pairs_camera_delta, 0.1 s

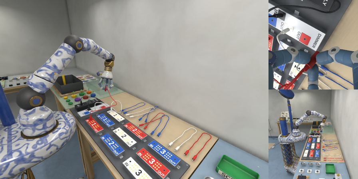R -227 3 1018, -16 98 8, 79 8 60, 12, tips 0 -14 132, 12 7 130, -12 7 132. Base. Camera 538, 1 -93 -37

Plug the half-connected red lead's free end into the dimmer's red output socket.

position x=-14 y=+31 z=-50 rotation rx=-19.0 ry=+7.2 rz=-2.3 grip=-12 thumb thumb_x=+0 thumb_y=+4 thumb_z=-3 index index_x=-2 index_y=-1 index_z=-1 middle middle_x=+4 middle_y=-4 middle_z=-3 | base forward=+0 left=+0 turn_left=+0.0
